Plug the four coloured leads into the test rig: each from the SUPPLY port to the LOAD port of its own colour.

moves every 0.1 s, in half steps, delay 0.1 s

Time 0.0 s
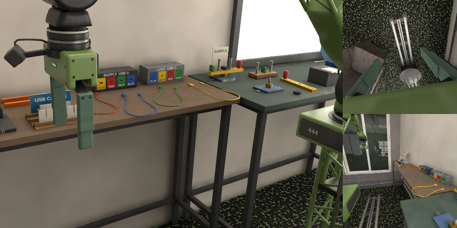C521 R463571403500600500443500582104e551461463

hold
R510500507
R527500518
R548498531
R562498542
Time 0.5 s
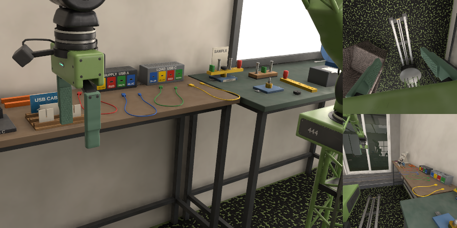C521 R467571405500600500443500582104e552459464

R574498550
R584500557
R589500560
R588498561
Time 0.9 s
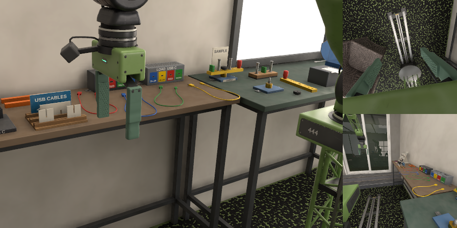C521 R483571416500600500443500582104e562448471

R582498556
R574500550
R559500539
R543500530
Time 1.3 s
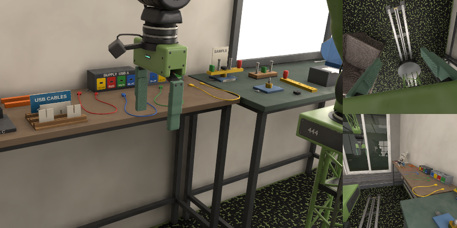C521 R500571428500600500443500582104e574437479

R525500518
R510500507
hold
hold
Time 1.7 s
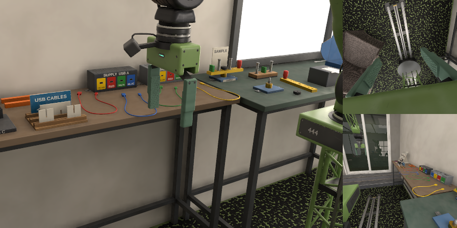C521 R505571431500600500443500582104e578434481

hold
B500500498
B499500491
B499500482
B499500472
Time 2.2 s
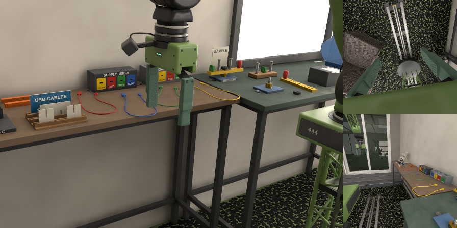C521 R503571434500600500445500583104e577434482

B498500464
B497500455
B497500448
B496500441
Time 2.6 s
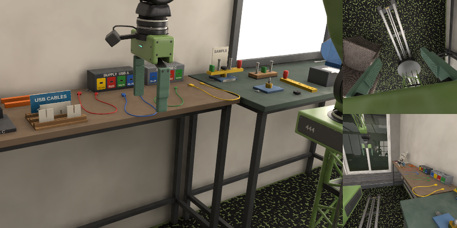C521 R491571458500600500456500590104e571434496

B496499435
B496499429
B495499424
B495499421
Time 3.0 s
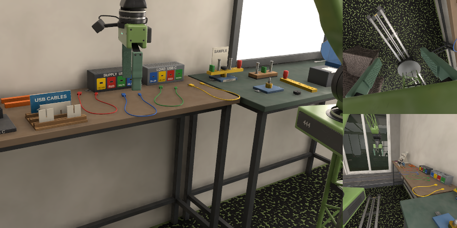C521 R479571491500600500473500596104e566434512

B495498418
B495498416
B495498416
B495497417
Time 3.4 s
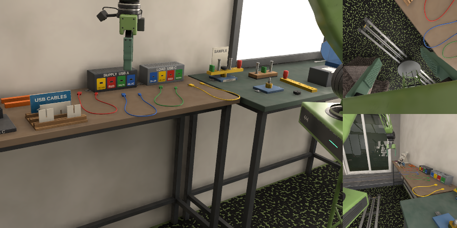C521 R474571540500600500497500600104e563434539

B496496418
B496497421
B496497424
B497497429
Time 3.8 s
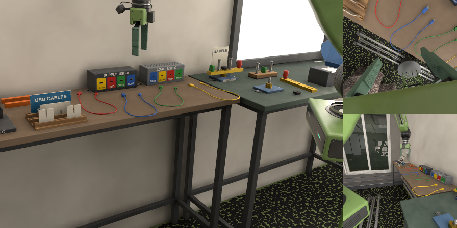C521 R481571589500600500521500598104e567434567

B497497434
B498497441
B498497448
B498498455
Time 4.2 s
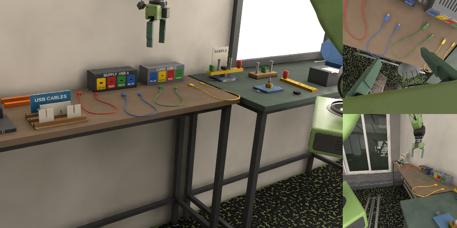C521 R495571629500600500541500591104e576434592

B499498463
B500499472
B499499481
B499500490
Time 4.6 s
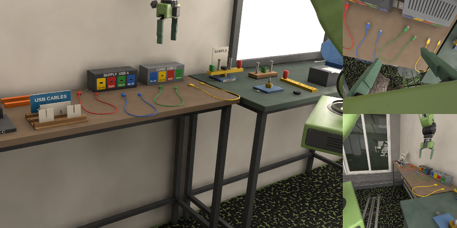C521 R503571644500600500548500588104e580434600

hold
hold
hold
hold
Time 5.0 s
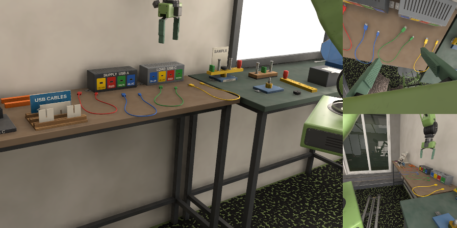C521 R504571645500600500549500587104e581434602

R497508506500516500500
R493514513500532500460
R489520520500544500460
R488524522500552500460
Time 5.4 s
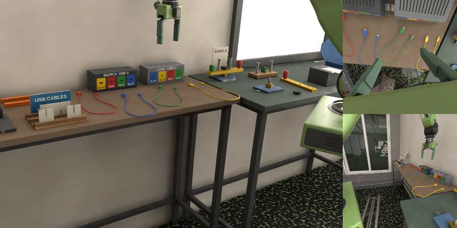C521 R503573647500600500562500579096e580435603

R487530523500560500460
R487534526500564500460
R487538526500564500464
R488542524500562500500
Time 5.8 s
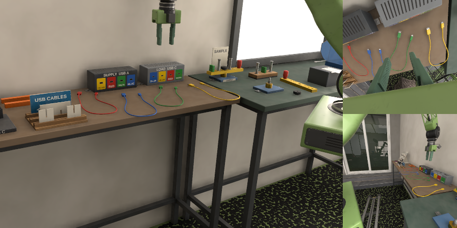C521 R500579652500600500590500544040e576439607

R491538519500554500500
R492536514501546501500
R493534510501534501500
R496532507500520500500
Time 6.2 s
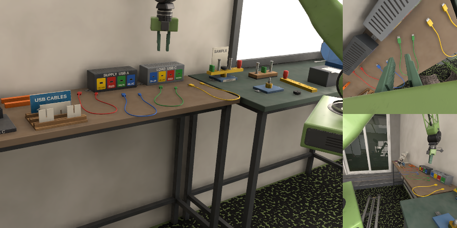C521 R498588656500600500600500508025e570444612

R499520504500508500500
R499508501
hold
hold
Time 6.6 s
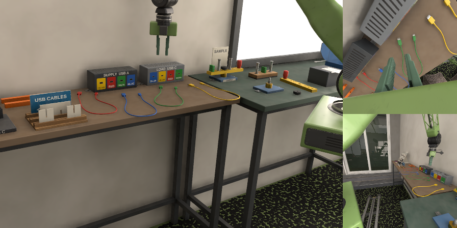C521 R498591657500600500600500502025e568447614

R500520500
R500540500
R499562501
R500570500
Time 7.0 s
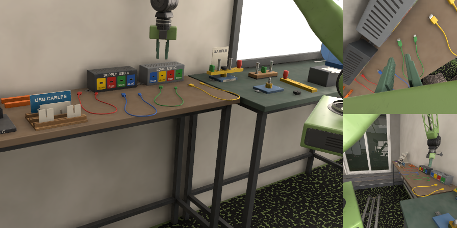C521 R498597657500600500600500502025e566449615

R500580500
R500588500
R500584500
R500574500
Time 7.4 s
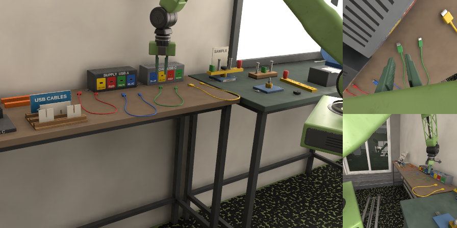C521 R498615657500600500600500502025e558457620

R500560500
R500548500
R501534499
R500522500
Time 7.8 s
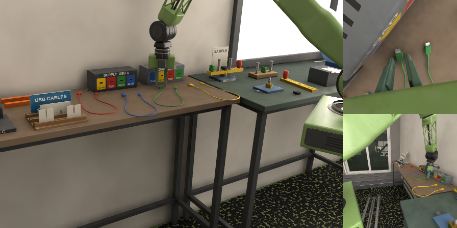C521 R498627657500600500600500502025e552466624

R500512500
R500504500
R500502500500500500475
hold
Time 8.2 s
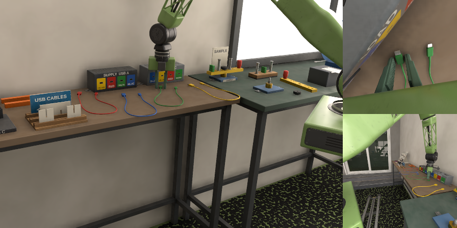C521 R498628657500600500600500502025e550467624

hold
hold
hold
hold
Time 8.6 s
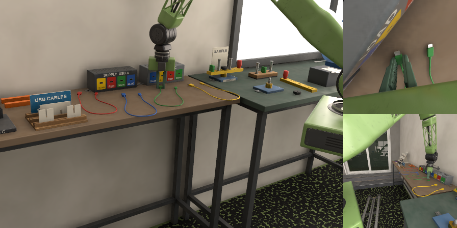C521 R498629657500600500600500502015e550467625

R494482497
R489464495500498500500
R478452488500490500500
R466452481500478500500
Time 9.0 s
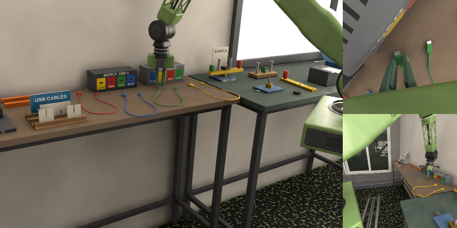C521 R496624656500600500600500503015e551465623

R450464469500468500500
R437478462500462500500
R428492460500458500500
R425498460500458500500
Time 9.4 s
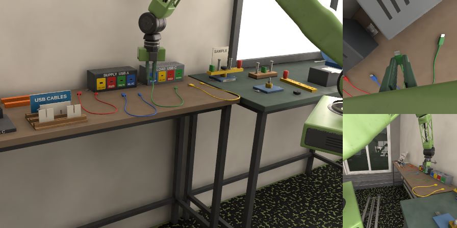C521 R485617649500600500596500527015e550463616

R427500458500460500500
R430502461500466500500
R435502466499476501500
R440508476499486501500
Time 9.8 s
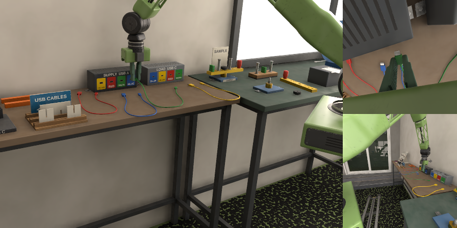C521 R470617641500600500585499552015e542468610

R454512490
R469514501
R485512505
R493504502
